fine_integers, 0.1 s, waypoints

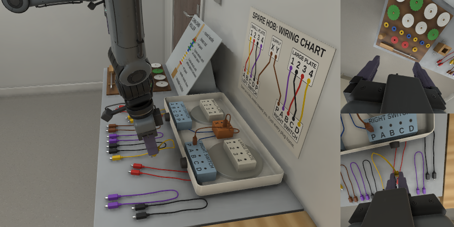R 136 -453 98, 19 -4 -98, -21 -98 0, 11. L 214 238 215, 0 0 -100, 0 -100 0, 94. Base. Camera -61 -1012 589, 35 77 -54, 91 -40 1
13650,-45334,9764,30912,-3344,3036,1071,21433,23819,21508,31405,0,-2,9400,0,0,0

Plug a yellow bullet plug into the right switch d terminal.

18084,-50035,10236,29190,-3097,9254,0,21445,23849,21514,31416,-6,1,9400,1,-1,8
